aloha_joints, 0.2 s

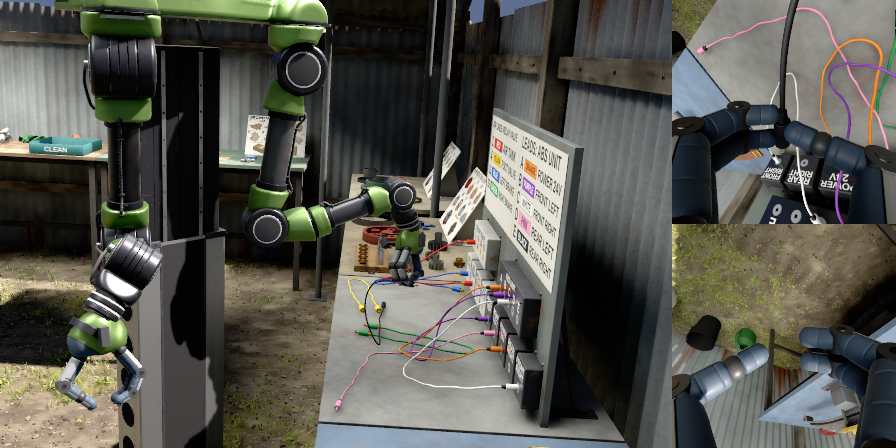R joints 26 -16 123 -35 -82 -103, 370 -419 192, 26 -5 -96, 18 98 0, 25, tips 0 -21 130, 12 20 131, -12 20 131. L joints 60 -17 126 0 -88 -137, 274 435 192, 29 -36 -89, -7 92 -39, 4, tips 0 9 125, 12 -12 130, -12 -12 130. Torso joints 821. Base. Camera 1354 -896 766, -69 68 -24, 70 72 5
[1.043, -0.290, 2.192, -0.005, -1.531, -2.398, 0.03, 0.000, 0.009, 0.125, 0.012, -0.012, 0.130, -0.012, -0.012, 0.130, 0.451, -0.283, 2.153, -0.606, -1.434, -1.798, 0.20, 0.000, -0.021, 0.130, 0.012, 0.020, 0.131, -0.012, 0.020, 0.131, 0.821, 0.000, 0.000, 0.000]

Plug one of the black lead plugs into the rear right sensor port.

[0.776, -0.247, 2.156, -0.039, -1.613, -2.258, 0.00, 0.000, -0.004, 0.116, 0.012, 0.002, 0.122, -0.012, 0.002, 0.122, 0.451, -0.282, 2.153, -0.606, -1.434, -1.798, 0.19, 0.000, -0.021, 0.130, 0.012, 0.021, 0.130, -0.012, 0.021, 0.131, 0.821, 0.000, 0.000, 0.000]
